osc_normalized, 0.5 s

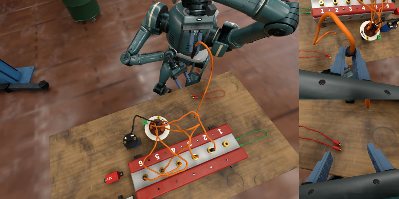R 283 117 922, 32 70 -64, 94 -34 9, 70. L 329 125 1267, 49 28 -83, 50 -86 0, 15. Base. Camera 784 215 1711, -34 -27 -90, -51 86 -7

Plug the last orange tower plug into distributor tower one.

[0.000, 0.000, 0.000, 0.000, 0.000, 0.000, -0.27, 0.000, 0.000, 0.000, 0.000, 0.000, 0.000, 0.99, 0.000, 0.000, 0.000]
